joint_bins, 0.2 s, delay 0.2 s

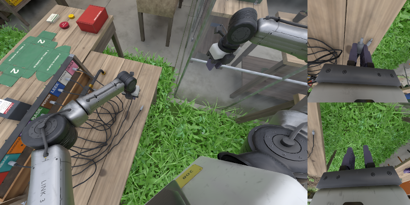R joints 60 95 -55 129 95 -92 55, 330 -450 333, 0 0 -100, -34 -94 0, 25. L joints 79 -1 -106 72 83 -72 28, 515 -90 113, 1 0 -100, -74 -68 0, 12. Torso joints 416. Base. Head -35 69. Camera 206 -32 739, 30 -21 -93, -57 -82 0

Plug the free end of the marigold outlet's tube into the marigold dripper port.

129 128 129 128 129 127 128 69 143 136 134 134 141 118 149 1 126 128 128 128 128 128
